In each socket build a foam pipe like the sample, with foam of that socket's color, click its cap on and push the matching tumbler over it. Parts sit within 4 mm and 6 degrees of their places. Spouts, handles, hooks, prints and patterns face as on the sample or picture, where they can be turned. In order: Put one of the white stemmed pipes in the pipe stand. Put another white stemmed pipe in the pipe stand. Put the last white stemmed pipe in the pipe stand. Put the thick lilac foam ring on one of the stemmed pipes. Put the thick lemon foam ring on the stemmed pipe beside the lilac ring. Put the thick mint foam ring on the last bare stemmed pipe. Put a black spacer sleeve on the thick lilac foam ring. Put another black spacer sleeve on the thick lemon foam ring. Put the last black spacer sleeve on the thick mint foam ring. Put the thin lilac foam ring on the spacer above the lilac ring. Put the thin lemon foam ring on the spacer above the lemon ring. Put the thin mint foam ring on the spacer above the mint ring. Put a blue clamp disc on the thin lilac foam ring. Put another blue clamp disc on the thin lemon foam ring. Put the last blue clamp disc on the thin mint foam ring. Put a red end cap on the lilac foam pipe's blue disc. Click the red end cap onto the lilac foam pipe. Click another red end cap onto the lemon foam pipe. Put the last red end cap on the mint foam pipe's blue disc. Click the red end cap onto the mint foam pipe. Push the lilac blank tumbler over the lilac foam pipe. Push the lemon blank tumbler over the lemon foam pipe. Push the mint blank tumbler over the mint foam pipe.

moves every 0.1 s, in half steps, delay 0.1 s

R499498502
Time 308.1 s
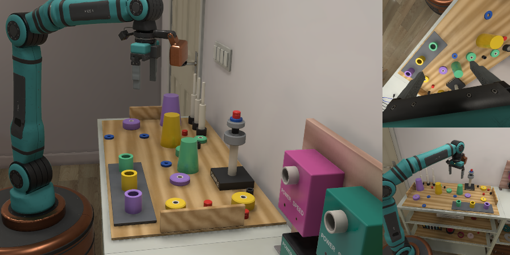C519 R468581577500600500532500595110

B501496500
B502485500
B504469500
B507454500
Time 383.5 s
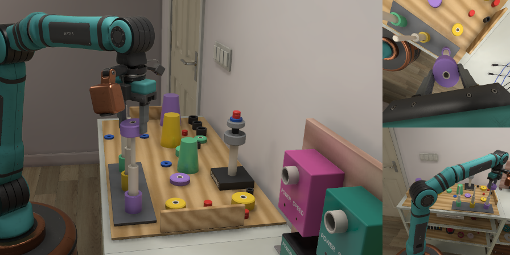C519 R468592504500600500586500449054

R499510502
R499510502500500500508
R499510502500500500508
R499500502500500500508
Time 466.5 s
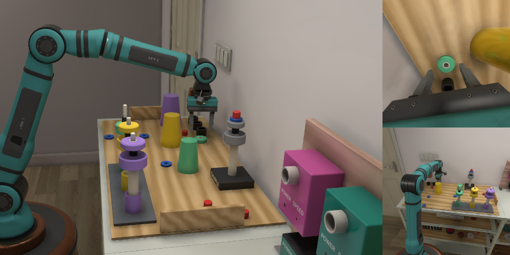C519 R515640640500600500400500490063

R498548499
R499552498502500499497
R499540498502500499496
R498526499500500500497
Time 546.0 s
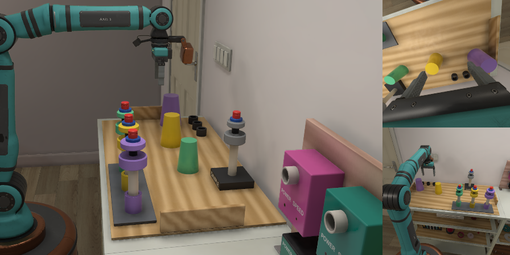C519 R474595650500600499480501598099

R530534633
R530538631
R527544628
R526550617
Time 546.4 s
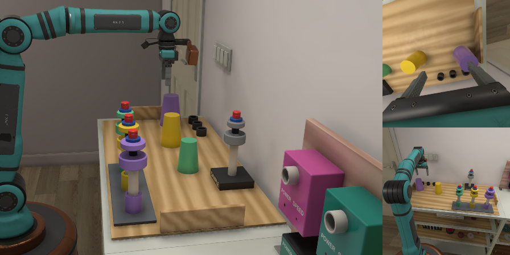C519 R479601671500600499480501598099

R518554588
R511550557
R503534526
hold
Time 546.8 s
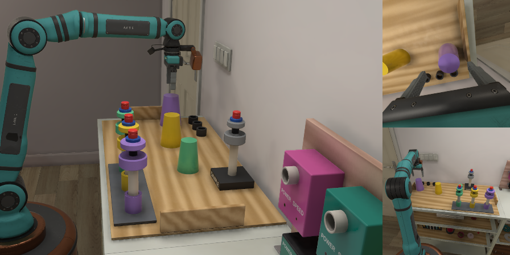C519 R483610688500600499480501598099

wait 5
R498496499
hold
R497496497
hold
hold
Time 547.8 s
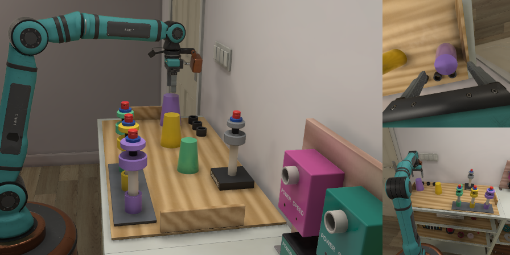C519 R483612689500600500480500598099

R498524499
R498556499
R498596499
R498620499
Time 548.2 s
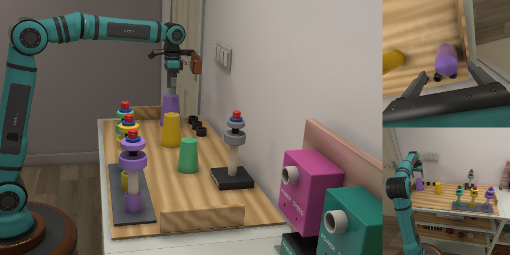C519 R483613689500600500480500598099

R498620499
R498604499
R498570499
R498538499
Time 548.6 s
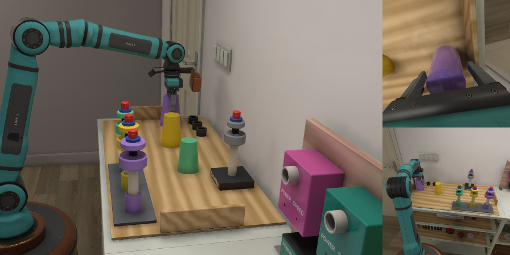C519 R483634689500600500480500598099

R498514499
R498502499
hold
R498498499500500500475
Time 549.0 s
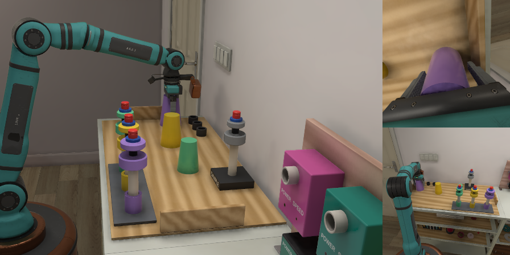C519 R483639688500600500480500598099

hold
hold
hold
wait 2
R497472497
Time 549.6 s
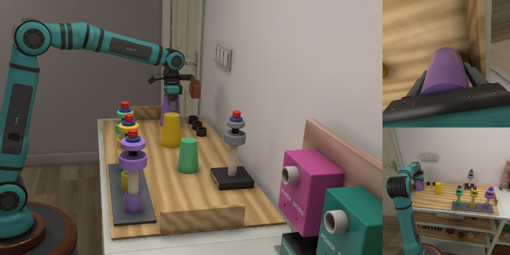C519 R483639688500600500480500598082

R497444490
R496408472
R495386450
R492384424
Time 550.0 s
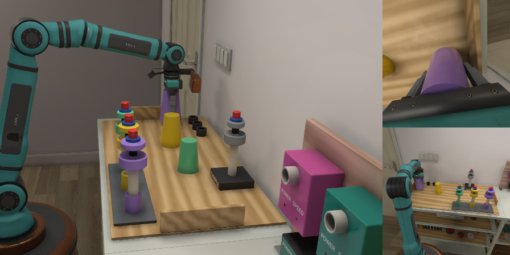C519 R483633687500600500480500598082

R489390406
R488402389
R488412381
R489422375
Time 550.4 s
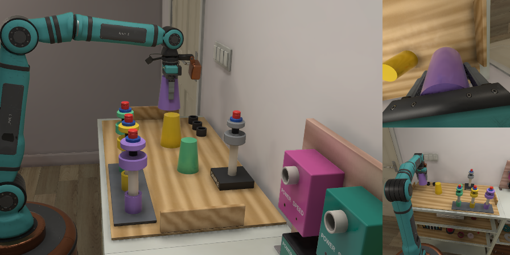C519 R482614671500600500480500598082

R487428371
R486432367
R486436365
R485440363
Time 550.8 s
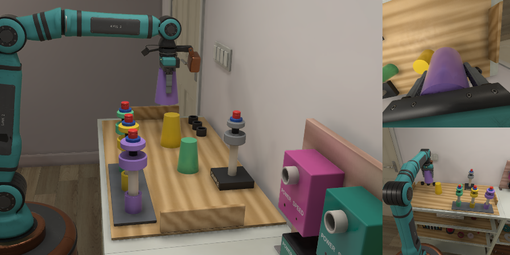C519 R480603651500600500480500598082

R485444363
R487448361
R487448361
R486450359
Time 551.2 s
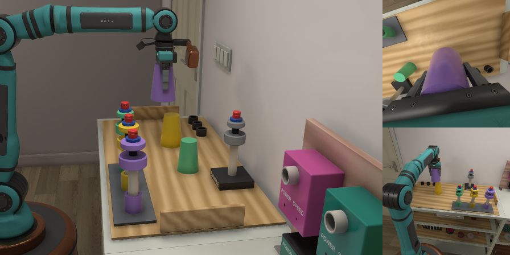C519 R479595632500600500480500598082

R486454359
R486456359
R486458357
R486458357
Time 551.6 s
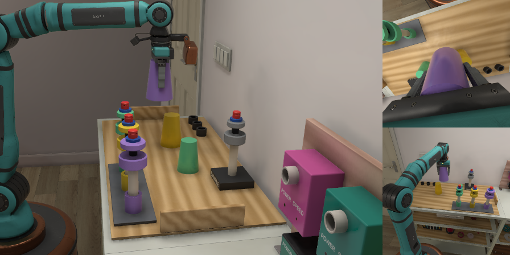C519 R477587606500600500480499598082

R486458357
R486460357
R488460356
R488464356
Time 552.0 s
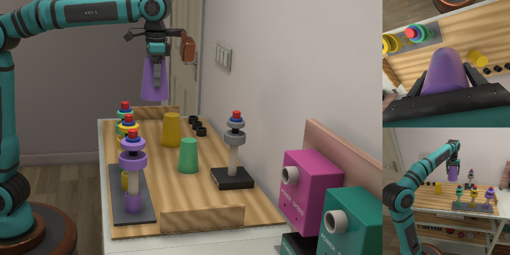C519 R475580584500600500480500598082

R488464356
R488466356
R486466357
R487470354
